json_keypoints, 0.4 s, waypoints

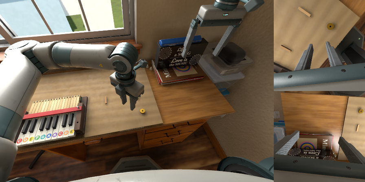R 527 -310 281, 0 0 -100, 0 100 0, 128. L 407 9 104, 0 1 -100, -68 -74 -1, 40. Base. Camera 130 -8 568, 61 -5 -79, -8 -100 0
{"right": {"points": [527.3, -310.3, 400.8, 527.0, -384.3, 280.9, 527.0, -236.3, 280.8]}, "left": {"points": [407.4, 7.8, 223.9, 387.1, -13.3, 103.7, 427.9, 31.2, 104.2]}, "base": [0.0, 0.0, 0.000]}

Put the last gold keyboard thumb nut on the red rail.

{"right": {"points": [527.2, -310.6, 400.8, 526.9, -384.5, 280.7, 527.0, -236.5, 280.9]}, "left": {"points": [407.5, -60.7, 200.6, 392.7, -86.3, 80.5, 424.0, -34.6, 80.8]}}
